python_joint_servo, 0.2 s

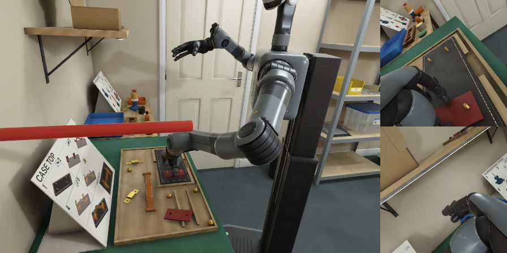R joints 9 81 21 136 -103 52 -75, 461 -118 1329, 35 85 -40, 91 -40 -5, 96, tips 17 -13 122, 29 106 123, 6 107 125, -18 107 121. L joints 14 71 -53 123 55 -33 -3, 431 177 860, -1 -1 -100, -55 83 0, 14, tips 16 -29 123, 26 -72 125, 6 -45 64, -13 -42 57. Torso joints 753. Base. Camera 218 1036 1440, 15 -91 -38, -98 -19 5
right.servo_j([0.150, 1.409, 0.363, 2.381, -1.803, 0.913, -1.305])
right.gripper.move(0.096)
right.move_thumb(0.017, -0.013, 0.122)
right.move_index(0.029, 0.106, 0.123)
right.move_middle(0.006, 0.107, 0.125)
right.move_ring(-0.018, 0.107, 0.121)
left.servo_j([0.249, 1.233, -0.930, 2.142, 0.953, -0.583, -0.055])
left.gripper.move(0.014)
left.move_thumb(0.016, -0.029, 0.123)
left.move_index(0.026, -0.072, 0.125)
left.move_middle(0.006, -0.045, 0.064)
left.move_ring(-0.013, -0.042, 0.057)
torso.move(0.753)
base.move(0.000, 0.000, 0.000)

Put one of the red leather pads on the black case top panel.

right.servo_j([0.147, 1.407, 0.365, 2.381, -1.804, 0.912, -1.306])
left.servo_j([0.130, 1.139, -0.777, 2.135, 0.959, -0.686, -0.147])
left.gripper.move(0.000)
left.move_thumb(0.018, -0.038, 0.121)
left.move_index(0.025, -0.063, 0.123)
left.move_ring(-0.013, -0.041, 0.058)
